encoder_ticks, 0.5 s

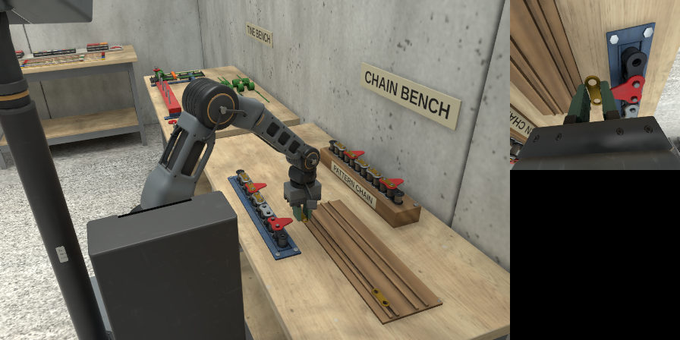R joints 77 26 109 -1 45 -73, 157 -424 91, 0 -1 -100, 6 100 -1, 21. Torso joints 539. Base. Camera -707 47 770, 82 -31 -47, -38 -93 -4
2924,2342,3284,2042,2562,1212,21,539,0,0,2048

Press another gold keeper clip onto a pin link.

2753,2319,3329,2048,2545,1380,10,539,0,0,2048
